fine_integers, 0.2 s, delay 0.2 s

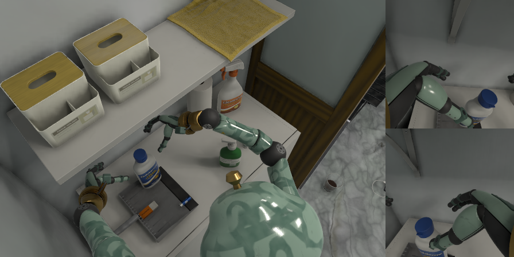R 530 -42 254, 2 71 -71, 100 -2 1, 69, tips 12 -2 104, 18 80 105, 4 80 105. L 500 109 254, 24 -75 -62, -88 -43 18, 81, tips 13 10 103, 18 -89 104, 3 -90 105. Camera 61 116 1014, 47 -30 -83, -56 -83 -2
52973,-4197,25416,-17833,-17445,-7459,6931,1234,-166,10447,1822,8004,10538,364,8046,10512,50046,10897,25355,20812,-11732,8497,8060,1269,1028,10333,1783,-8901,10427,341,-8950,10525

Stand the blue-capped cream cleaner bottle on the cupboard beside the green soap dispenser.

53100,-2197,23298,-17147,-17933,-7178,6081,1234,339,10497,1772,7654,10588,365,7746,10512,50032,10878,25365,20817,-11735,8496,8060,1268,1026,10333,1784,-8897,10428,341,-8946,10526
